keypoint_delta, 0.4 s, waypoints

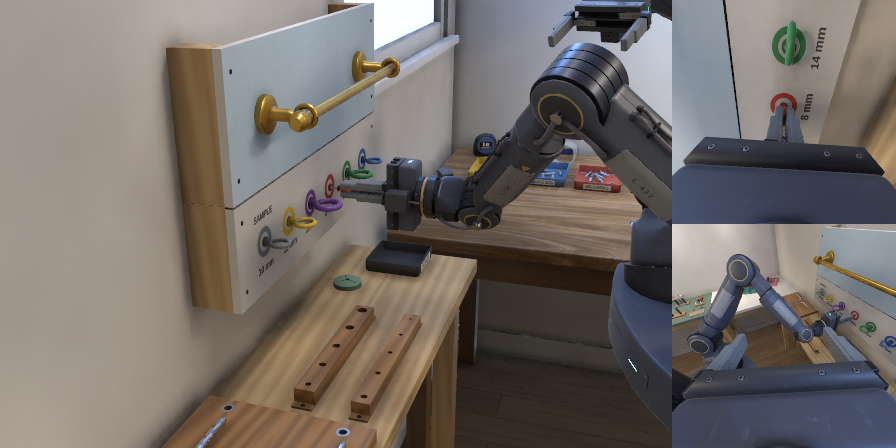R 405 180 1260, -60 35 -72, -76 2 64, 110. L 11 409 1216, -93 0 36, 0 100 0, 4. Camera 638, -1 36 93, 100 3 0

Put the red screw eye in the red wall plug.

R500500500500500500500500500 L495499502500497501500506501
